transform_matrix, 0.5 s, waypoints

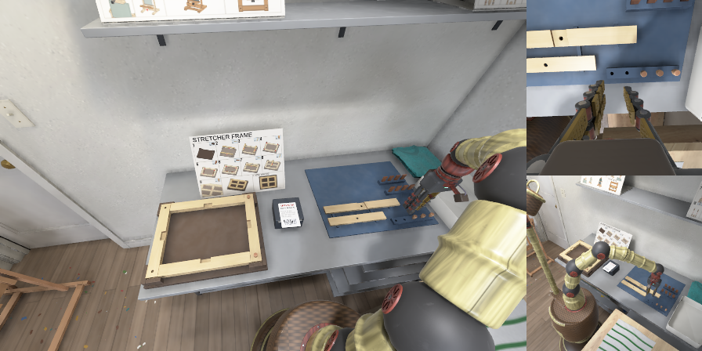R 484 -406 945, -1 2 -100, 13 -99 -2, 32. Base. Camera 55 187 1615, 66 0 -75, -1 -100 0
matrix: 0.992 0.126 -0.010 0.484 0.126 -0.992 0.019 -0.406 -0.008 -0.021 -1.000 0.945; gripper: 0.032
base: 0.000 0.000 0.000

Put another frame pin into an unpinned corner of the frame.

matrix: 0.992 0.126 -0.005 0.502 0.126 -0.992 0.003 -0.477 -0.004 -0.004 -1.000 0.876
